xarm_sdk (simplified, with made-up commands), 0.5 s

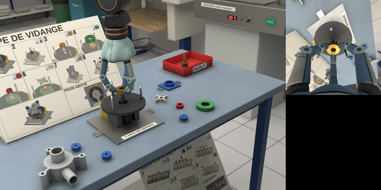R 478 281 118, 0 0 -100, -49 87 0, 30, tips 0 -23 146, 21 12 146, -19 11 146. Base. Camera -247 751 514, 72 -54 -44, -62 -78 -5
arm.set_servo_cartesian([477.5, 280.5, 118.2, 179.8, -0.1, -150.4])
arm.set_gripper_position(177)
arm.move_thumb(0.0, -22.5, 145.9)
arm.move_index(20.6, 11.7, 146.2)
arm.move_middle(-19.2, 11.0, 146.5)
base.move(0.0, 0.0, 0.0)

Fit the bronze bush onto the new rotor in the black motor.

arm.set_servo_cartesian([477.5, 280.2, 105.1, 179.8, -0.1, -150.4])
arm.set_gripper_position(90)
arm.move_thumb(0.0, -14.5, 142.7)
arm.move_index(11.0, 6.7, 142.4)
arm.move_middle(-7.9, 4.5, 141.1)
